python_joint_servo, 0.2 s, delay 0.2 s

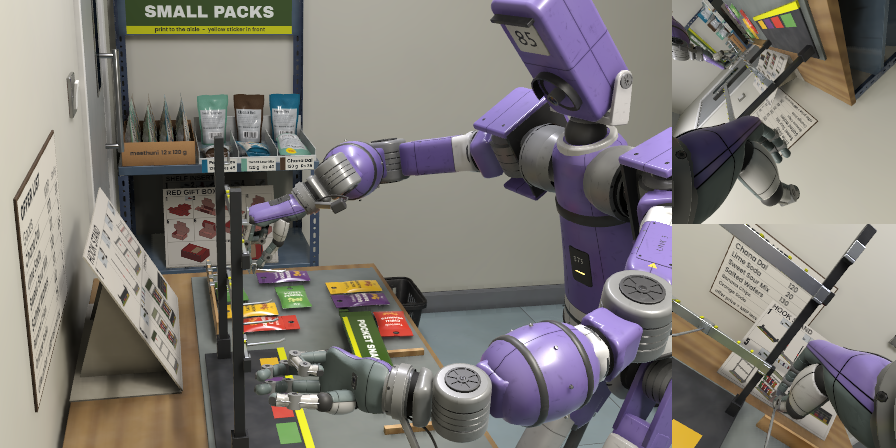R joints 78 64 -57 116 29 -73 67, 568 -299 193, 30 -8 -95, 92 -25 31, 0, tips 15 36 124, 17 57 126, 7 45 62, -10 43 56. L joints 91 39 -71 42 -4 43 -22, 766 268 252, 99 -11 11, 10 99 11, 40, tips 15 -19 125, 24 -74 125, 7 -74 125, -10 -40 66. Torso joints 469. Base. Camera 1111 1102 757, -43 -85 -31, -89 45 2
right.servo_j([1.357, 1.109, -0.994, 2.018, 0.503, -1.272, 1.164])
right.gripper.move(0.000)
right.move_thumb(0.015, 0.036, 0.124)
right.move_index(0.017, 0.057, 0.126)
right.move_middle(0.007, 0.045, 0.062)
right.move_ring(-0.010, 0.043, 0.056)
left.servo_j([1.580, 0.687, -1.236, 0.739, -0.067, 0.745, -0.391])
left.gripper.move(0.040)
left.move_thumb(0.015, -0.019, 0.125)
left.move_index(0.024, -0.074, 0.125)
left.move_middle(0.007, -0.074, 0.125)
left.move_ring(-0.010, -0.040, 0.066)
torso.move(0.469)
base.move(0.000, 0.000, 0.000)

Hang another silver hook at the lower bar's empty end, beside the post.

right.servo_j([1.440, 0.864, -1.045, 2.016, 0.311, -1.465, 1.223])
right.move_thumb(0.017, 0.046, 0.121)
right.move_index(0.018, 0.046, 0.122)
right.move_ring(-0.011, 0.043, 0.056)
left.servo_j([1.577, 0.680, -1.236, 0.729, -0.067, 0.749, -0.393])
left.move_thumb(0.014, -0.019, 0.124)
torso.move(0.470)
